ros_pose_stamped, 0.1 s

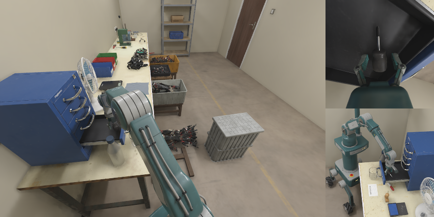R 625 31 113, 0 0 -100, -1 -100 0, 53. Camera 12 106 713, 63 -44 -64, -57 -82 0
pose: {position: {x: 0.6249, y: 0.0314, z: 0.1129}, orientation: {x: -1.000, y: 0.004, z: -0.002, w: 0.001}}
gripper: {position: 0.0526}

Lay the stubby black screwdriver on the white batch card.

pose: {position: {x: 0.6249, y: 0.0317, z: 0.1111}, orientation: {x: -1.000, y: 0.004, z: -0.003, w: 0.001}}
